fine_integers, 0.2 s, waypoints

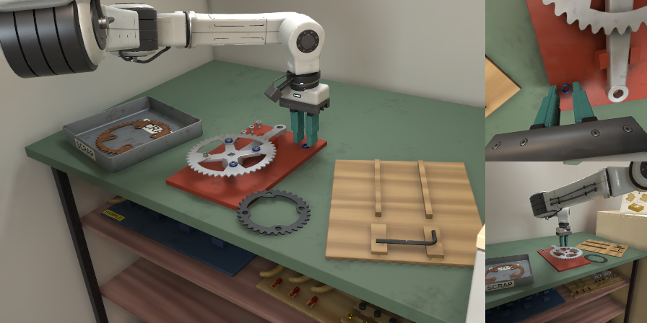R 841 118 34, 0 0 -100, -25 97 0, 24. Base. Camera 131 -679 575, 49 72 -48, 80 -60 -9
84098,11835,3438,3959,-31156,-8,2361,0,0,0

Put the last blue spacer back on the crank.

84117,11844,2498,3945,-31163,-5,2361,-1,5,5
